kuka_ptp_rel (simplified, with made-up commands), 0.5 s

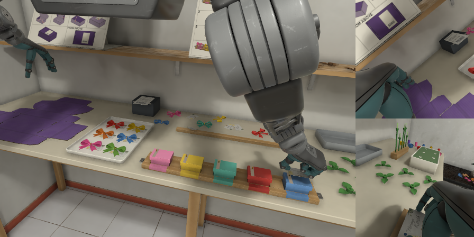R joints -62 17 21 116 -18 -39 111, 152 -521 72, 34 5 -94, 12 -99 -1, 33, tips 16 14 113, 16 79 114, 6 45 63, -10 43 56. L joints -61 0 58 137 72 -63 -42, 145 475 248, 1 -1 -100, -100 2 -1, 96, tips 15 12 123, 21 -106 124, 4 -106 125, -13 -107 122. Torso joints 528. Base. Camera -491 -363 476, 85 32 -41, 37 -93 5

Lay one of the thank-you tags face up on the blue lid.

R: PTP_REL {A1 1.10, A2 0.21, A3 -0.45, A4 -2.35, A5 -0.21, A6 1.21, A7 -0.34}
R: GRIP(17.9)
